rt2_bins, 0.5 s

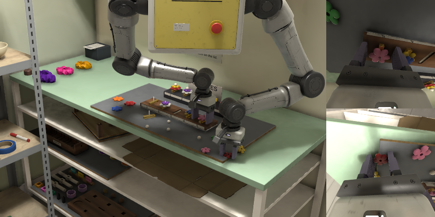R -42 -145 25, 0 0 -100, 40 92 0, 35. L 198 -61 53, 0 0 -100, 65 76 0, 62. Base. Camera -1465 89 836, 91 1 -41, 1 -100 1

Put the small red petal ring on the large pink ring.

0 128 128 128 128 128 128 168 128 128 129 128 128 128 88 128 128 128
